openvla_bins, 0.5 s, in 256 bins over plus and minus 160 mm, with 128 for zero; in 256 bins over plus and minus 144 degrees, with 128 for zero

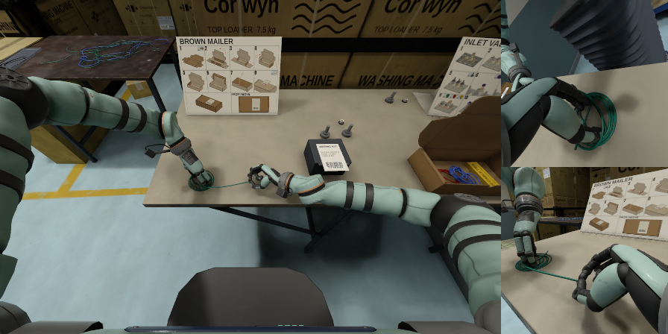R -4 48 602, -78 43 45, -24 -88 42, 0, tips 15 32 91, 17 42 92, 5 37 55. L -175 42 620, 0 59 81, -79 -49 37, 39, tips 11 -14 104, 17 -65 105, 3 -66 105. Base. Head 0 49. Camera 1414, 0 -60 -80

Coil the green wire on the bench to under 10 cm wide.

111 129 130 129 127 129 0 128 128 128 128 128 128 128 128 128 128 128 128 128 145 152 133 128 130 127 128 128 128 128 128 128 128 128 128 128 128
